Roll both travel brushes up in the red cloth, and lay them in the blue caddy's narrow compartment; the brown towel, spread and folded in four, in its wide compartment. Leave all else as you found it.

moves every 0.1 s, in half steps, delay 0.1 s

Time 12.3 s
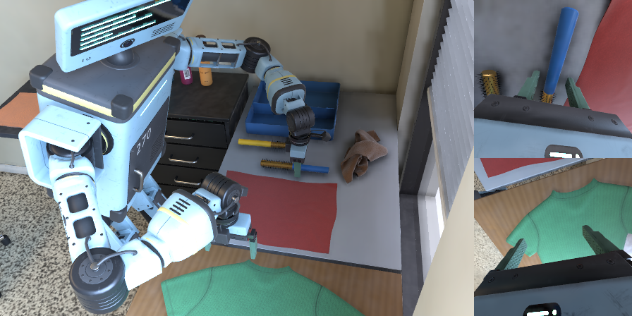C541 R478726417500600500596500473110e423669364 L533757524500600500475500403052e500680591

L500500500500500500460
L500500500500500500460
L500500500500500500463
hold
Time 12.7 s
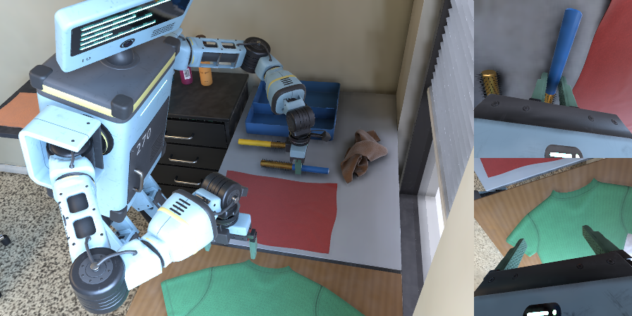C541 R478726417500600500596500473110e423669364 L533757524500600500475500403023e500680591

hold
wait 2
L500484500
L498466497500502500500
L490452488500512500500
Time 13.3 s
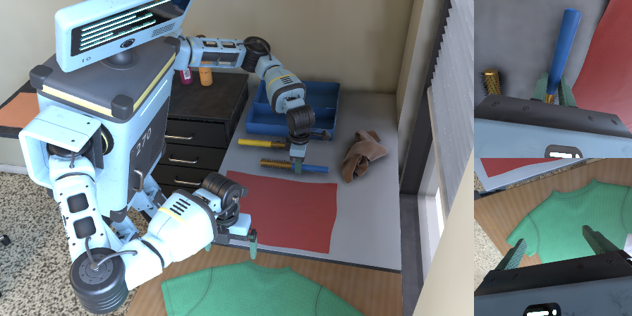C541 R478726417500600500596500473110e423669364 L533754524500600500475500403021e500680591

L473452477500526500500
L457462459500544500500
L441476446498558501500
L434488438499566503500e514492462
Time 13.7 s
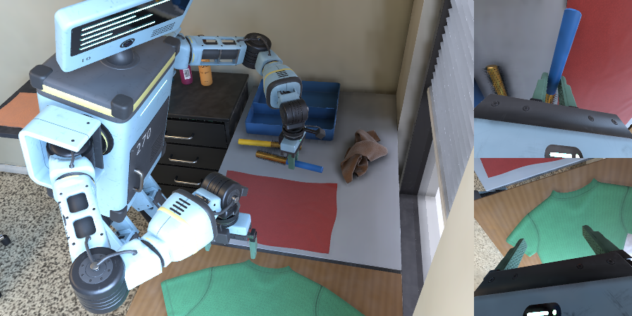C541 R478726417500600500596500473110e423669364 L526746517500600500452500412021e502676591

L430492436500570500500
L428494433500572500500
L428496433501572502500
L430494433498572501500
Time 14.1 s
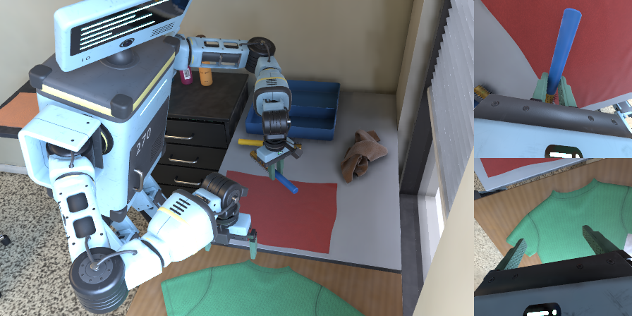C541 R478726417500600500596500473110e423669364 L513744505500600500417500444021e504675581

L430494436498570501500e511496436
R500500500 L432498439500568500500e509496432
L439504442500562500500e504502433
L453520457498546501500e498510449
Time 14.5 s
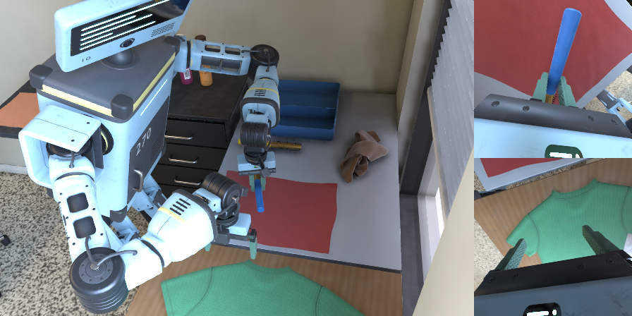C541 R478726417500600500596500473110e423669364 L496743489500600500400500500021e507675567

L470532472498530501500
L484544487500516500500
L495550496
L500540500
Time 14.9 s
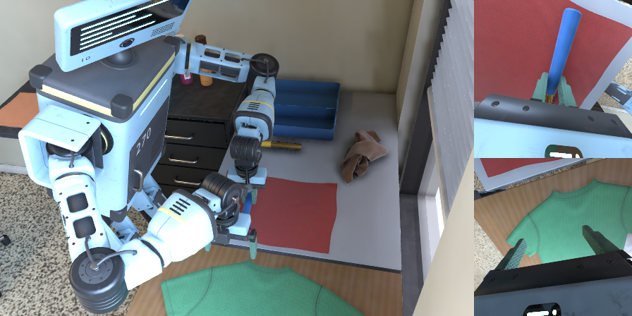C541 R478726417500600500596500473110e423669364 L490751484500600500402500520021e506679558

L503526501500500500515
L500512500500500500510
hold
hold
